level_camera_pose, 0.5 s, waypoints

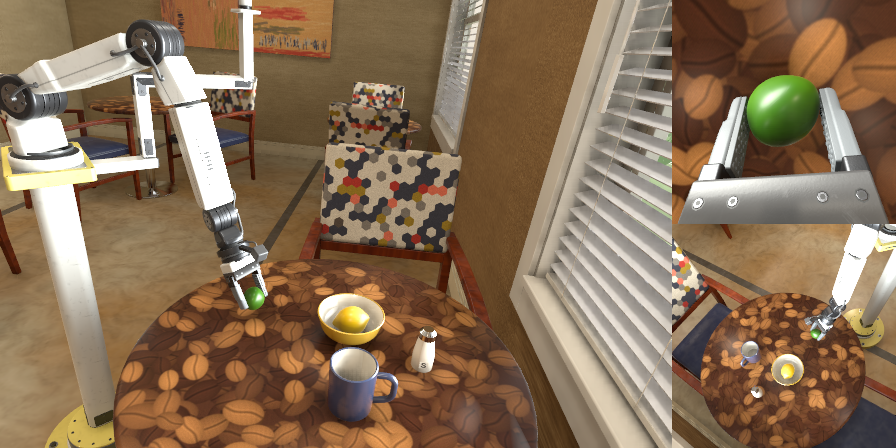R -142 519 733, 41 87 -27, -58 2 -81, 48. Camera 1308, 3 41 91, 100 -7 0
R464630433541587473442502419048

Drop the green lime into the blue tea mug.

R493612401554581479463500407043
